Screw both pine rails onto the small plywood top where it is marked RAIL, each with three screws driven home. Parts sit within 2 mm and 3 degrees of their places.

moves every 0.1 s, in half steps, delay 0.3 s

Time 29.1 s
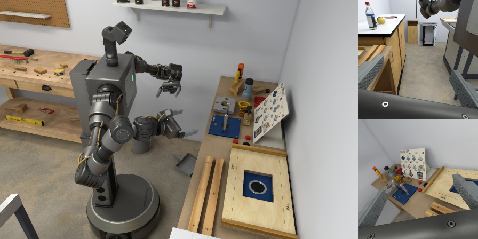C534 R514654475580521557552523418110e420688429 L484696597475514404406522528110e472711714

hold
R500496500 L500496500
R500488500e500488500 L500488500e500488500
R500474500e500474500 L500474500e500474500
R500462500e500462500 L498462500e498462500
R498452500e500452500 L498452500e502454500
R498442500e500442498 L500442500e504448499
R500442500e500444498 L500442500e504448499
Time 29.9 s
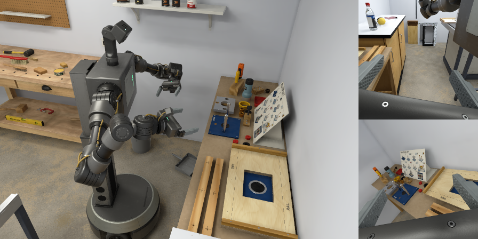C534 R515652474580521557552523418110e420685429 L484693597475514404406522528110e473709714

R500450500e500450500 L500450500e500452500
R500452500e500454500 L500454500e500452500
R500452500e500452500 L500454500e500452500
R500454500e500454500 L500454502e500454500
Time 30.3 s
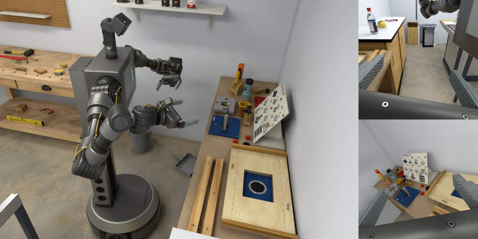C534 R514641474580521557553523418110e420674429 L484682597475514404406522528110e473699714

R500454500e500456500 L500454502e500456500
R500458500e500460500 L500458500e498458500
R500456502e500456500 L498456500e500456500
R500458502e500458500 L498458500e500456500
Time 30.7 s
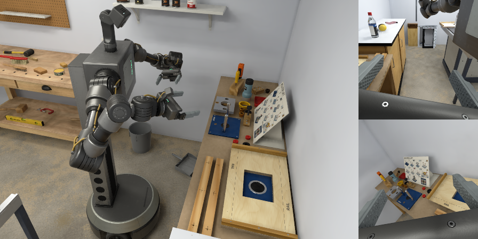C534 R514632474580521557552523418110e420665429 L484673597475514404406522528110e473689714

R500456500e500458500 L500456500e500456500
R498456500e500458500 L500456500e500456500
R500456500e500458500 L500456500e500456500
R500462500e500462502 L500462500e498460500
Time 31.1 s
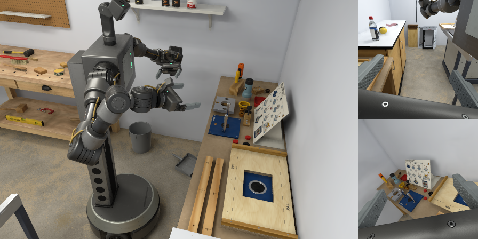C534 R514623475580521557552523418110e420656429 L484664597475514404406522528110e473681714

R500468500e501468504 L500470500e494462499
R500482500 L500482500e494476501
hold
hold
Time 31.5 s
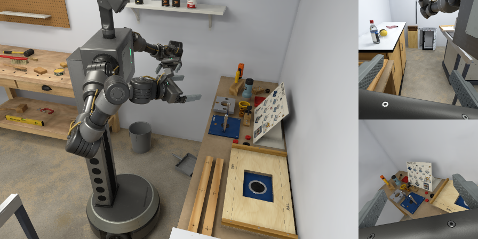C534 R514614475580521557552523418110e420647429 L484655597475514404406522528110e473672714

R500498500
hold
hold
E501501
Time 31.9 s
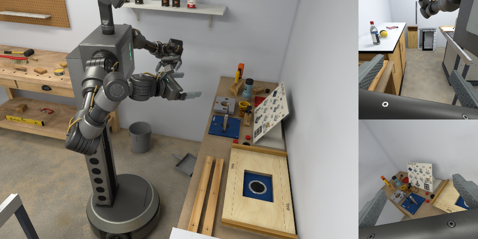C534 R514612475580521557552523418110e420645430 L484653597475514404406522528110e472669714

E514511
E536528
E554542
E554543
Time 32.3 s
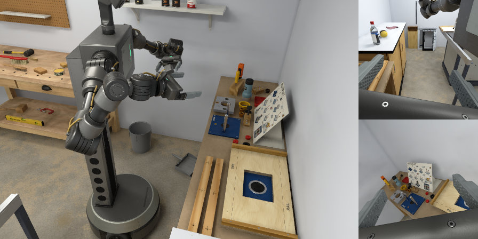C534 R514612475580521557552523418110e420645429 L484653597475514404406522528110e473669714

hold
hold
hold
hold
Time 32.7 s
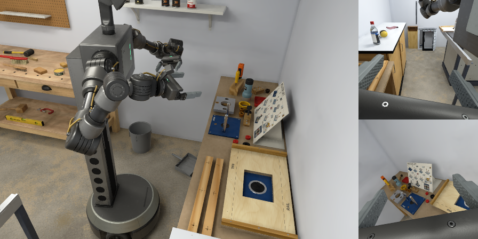C534 R514612474580521557552523418110e420645429 L484653597475514404406522528110e473669714

hold
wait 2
R500526502498504504500
R502556504496510508500
R504592506494516512500
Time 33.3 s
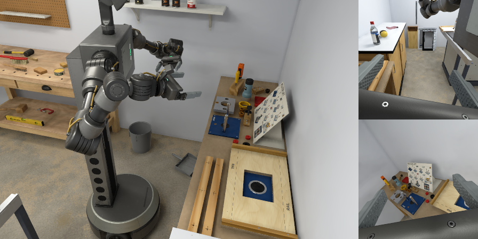C534 R514612474580521557552523418110e420645429 L484653597475514404406522528110e473669714

R504614508492518514500
R504628508490520516500e475554519
R504632508488522518500e460538513
R502636508488524518500e464536515
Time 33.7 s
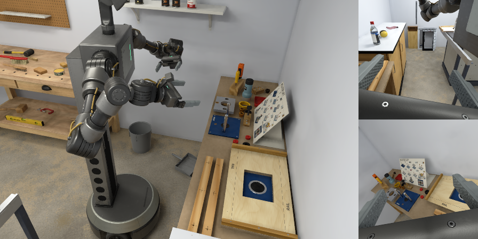C534 R515625475582527550545523414110e420651431 L484653597475514404406522528110e473669714

R500634508490524518500
R502636508490522518500
R504632506490522518500
R502630508490522518500
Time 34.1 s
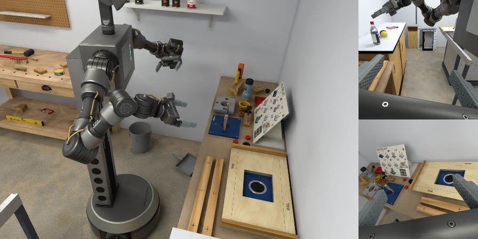C534 R516652477585540534528520406110e414660435 L484653597475514404406522528110e473669714

R500618508490520516500
R500594506492516512500
R500570504494512510500
R500538502
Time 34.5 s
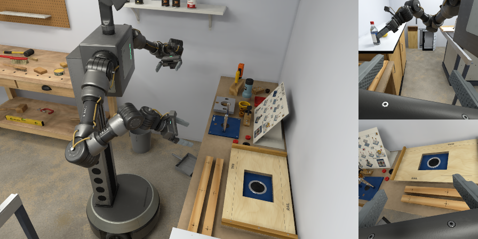C534 R516678478583552518511516402110e412671441 L484653597475514404406522528110e473669714

hold
hold
R498500500500502500500
hold
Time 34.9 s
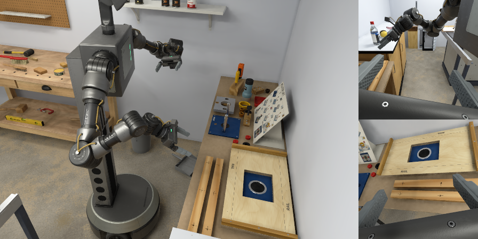C534 R516691479581557510504513401110e412680446 L484653597475514404406522528110e473669714

hold
hold
B502500497
B509500489
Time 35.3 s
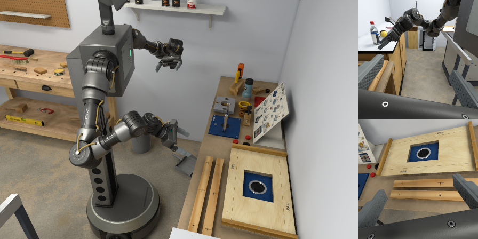C534 R516691479582557510503513401110e412680447 L484653597475514404406522528110e473669714

B519500476
R504502496 B529499462
B538498450
B546498440
R502502496 L504502494 B552497434
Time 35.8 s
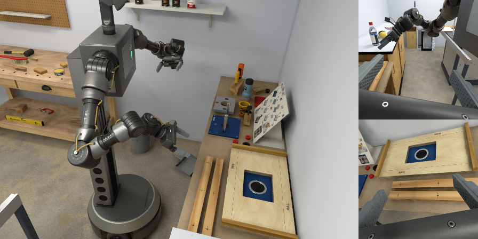C534 R515690476582557507500512401110e411680446 L487653595472514405407522530110e480669712

B557496426
B562495420
B563495420
B563495420
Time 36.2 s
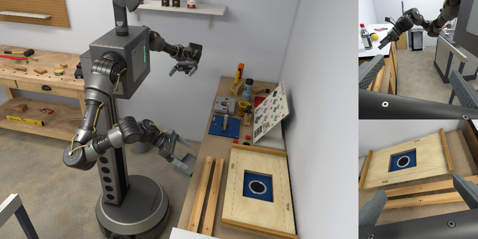C534 R515691456582557494484513402110e406680444 L506653579457514411413522545110e516669696

B561495422
R496500500 B559496426
B554496432
B547497441
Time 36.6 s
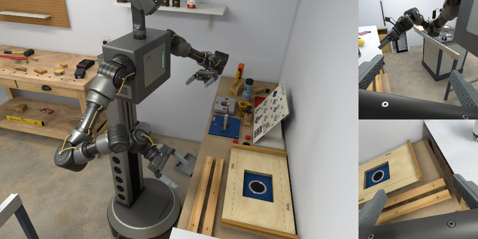C534 R507691430578557475462513408110e397680443 L526653550438514423426522564110e563669662

B540498449
R499498503 B530498463
R499496506500500500500 B520499474
R498494507 L496496508 B510499486
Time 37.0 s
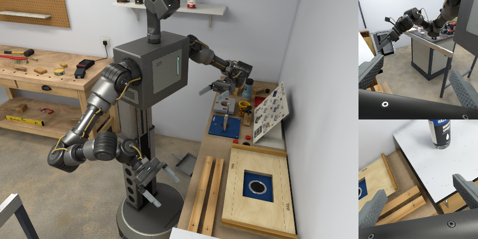C534 R495691408572557460444513418110e391680443 L539653522423514437440522577110e597669624

R499496506
hold
R498498504
hold
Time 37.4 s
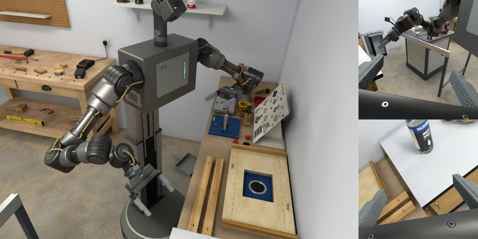C534 R490691400568558455438513422110e389680443 L542653510419514444447521582110e609669608

hold
L502502499
hold
hold
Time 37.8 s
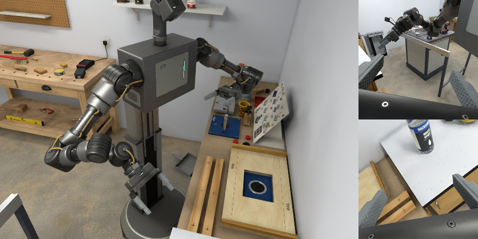C534 R490690401568557455438513422110e389680443 L542653512419514443447522582110e609669608

hold
hold
L503528485507494497460 B500500500
L505558471515486493460
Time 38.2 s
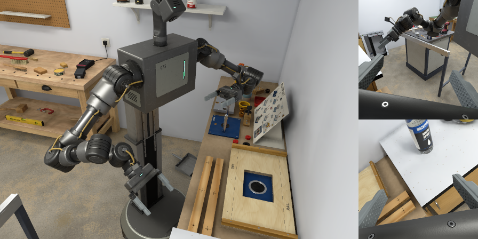C534 R489691400568557455438513423110e389680443 L542653511419514443447522582110e609669608

L505588455524476491460
L507608445528472490500
L509622438531468488500
L511630437534466485500
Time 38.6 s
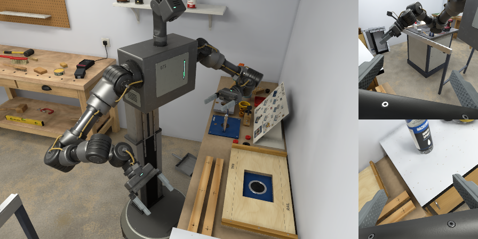C534 R489691400568557455438513423110e389680443 L542658508421518441444519581110e608670607

L511632437534464485460
L512630439534466485468
L512630442536466487500
L512630442536466487500
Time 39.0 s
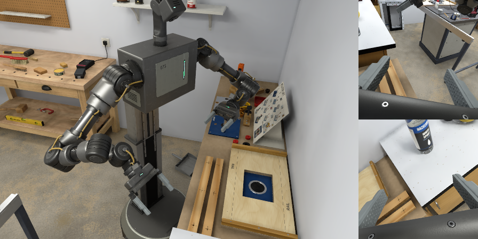C534 R489691400568557455438513423110e389680443 L544682497437537432429508570084e604677599

L512630442534464485500
L512628442534464485500
L512622444533466486500
L511612450531470488500
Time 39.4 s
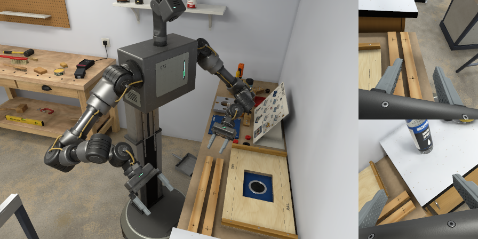C534 R489691400568557455438513423110e389680443 L546708485457558431415500553052e598686588

L509592460524474488500
L509568470518480491500
L505540483511488494500
hold
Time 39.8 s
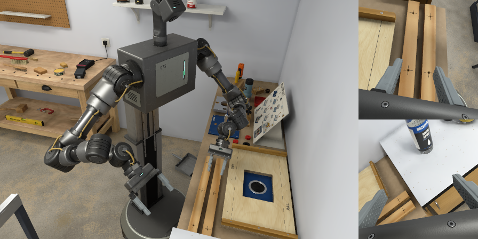C534 R489691400568557455438513423110e389680443 L548730475475574438406498535052e588692573

hold
hold
hold
L500522497
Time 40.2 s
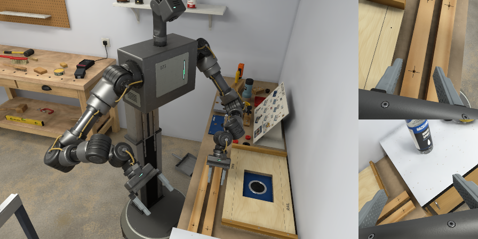C534 R489691400568557455438513423110e389680443 L549742469486582444403500524052e584693567

L498544494
L496560495
L498558494500500500500
L497556497
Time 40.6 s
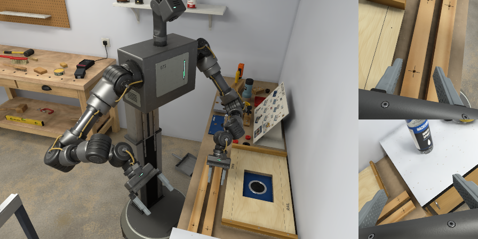C534 R489691400568557455438513423110e389680443 L550743469487582444403500524052e584693567

L500548497
L498540501
L501530502
L501518502
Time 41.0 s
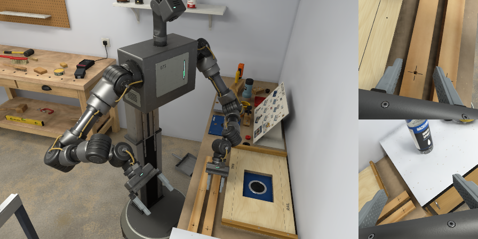C534 R489691400568557455438513423110e389680443 L549755468486582444403500524052e580696568

hold
L500500500
L500498500500500500460
L500498500500500500460
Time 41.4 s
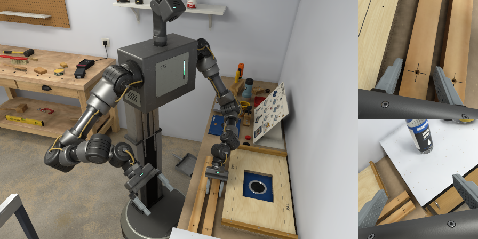C534 R489691400568557455438513423110e389680443 L549762468486582444403500524052e578698568

L500498500500500500460
L500500500500500500460
L500500500500500500490
L500500500500500500490
L500500500500500500490
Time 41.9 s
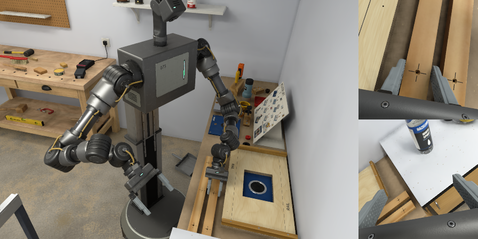C534 R489691400568557455438513423110e389680443 L549761468486582444403500524041e578698568

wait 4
L500480500
L500460500e508496501
L504434502e516488500
L507422512500502500500e525484503
L526420538500504500500e542476523
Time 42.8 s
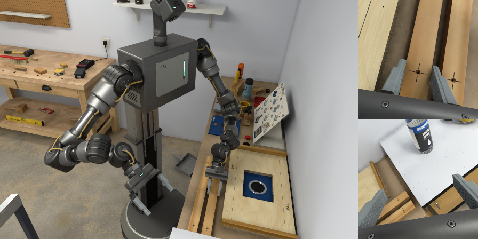C534 R489691400568557455438513423110e389680443 L549759468486582444403500524040e579697568

L550430565500506500500
L575450581500502500500
L591468584500498503500
L591488578501496502500
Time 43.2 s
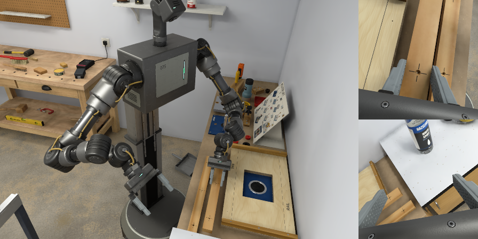C534 R489691400568557455438513423110e389680443 L552745473486582445403500525040e584694569

L580506567500496500500
L548528541
L518542516
L501532502
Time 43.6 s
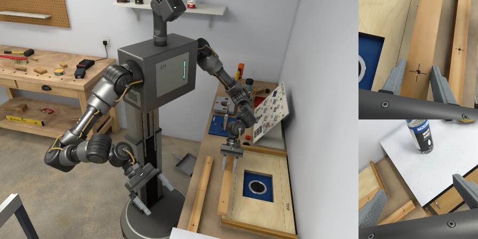C534 R490690401568557455438513423110e389680443 L569739489486582445403500525040e595688585

L499514498
hold
hold
hold
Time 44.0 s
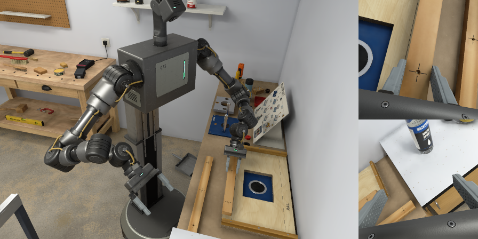C534 R489691400568557455438513423110e389680443 L574746492486582444403500524040e595688592

hold
L502502493
L504508489
L504512489
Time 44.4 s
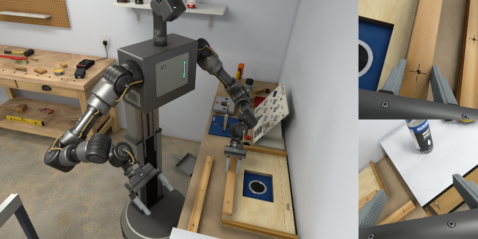C534 R489691400568557455438513423110e389680443 L574746492486582444403500524040e595689592

L502514496
L500508500
hold
hold
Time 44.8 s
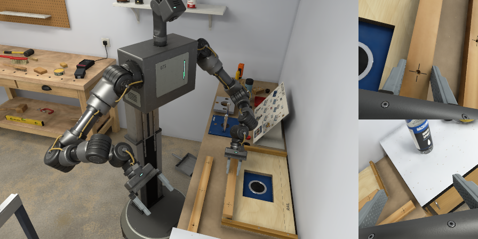C534 R489691400568557455438513423110e389680443 L574748490486582445403500524040e594689591

hold
L500512500
L498524501
L498528501
L500524503
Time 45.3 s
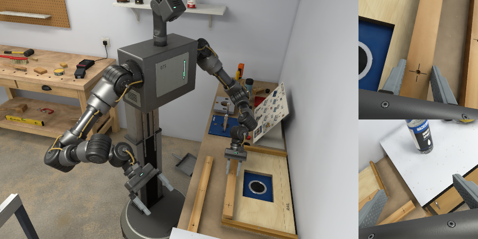C534 R489691400568557455438513423110e389680443 L574749490486582444403500524040e594689591

L498518501
L498514501
hold
hold
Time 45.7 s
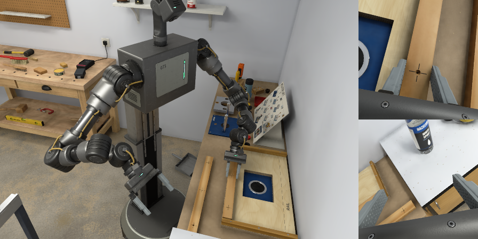C534 R489691400568557455438513423110e389680443 L574754490486582444403500524040e592691591

L501500502
L501500502503500500500
hold
hold
hold
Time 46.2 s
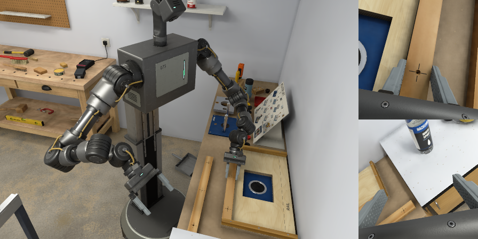C534 R489691400568557455438513423110e389680443 L574756490486582444403500524040e592692591

L500502500502500499520
hold
hold
hold
hold
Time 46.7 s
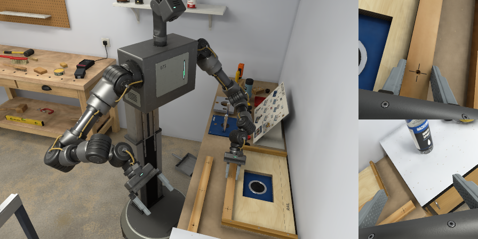C534 R489691400568557455438513423110e389680443 L574756490486582444403500524040e592692591

hold
hold
hold
L503472500
L513448497500500500460
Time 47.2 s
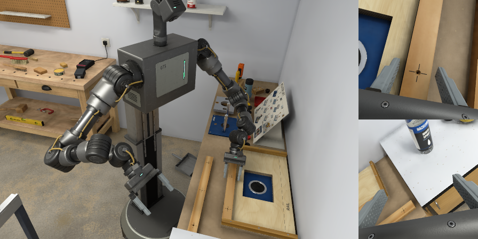C534 R489691400568557455438513423110e389680443 L574756490486582445403500524060e592692591

L547448488503500500460
L577472481506500501460
L590502478507500499500
L579528483506500498500
L548546490503500497460e492504478
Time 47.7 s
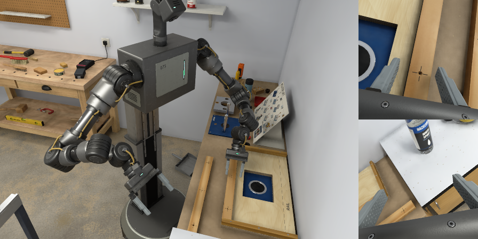C534 R489691400568557455438513423110e389680443 L576749490487582445403500524060e595688590

L522550498502500499460e484516487
L503544500
L498534501
L500518500
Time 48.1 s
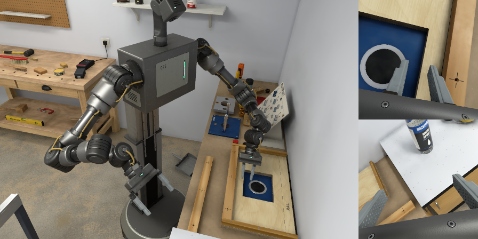C534 R490691400568557455438513423110e389680443 L593752486487585449403500524026e598684583

L500508500
hold
hold
hold
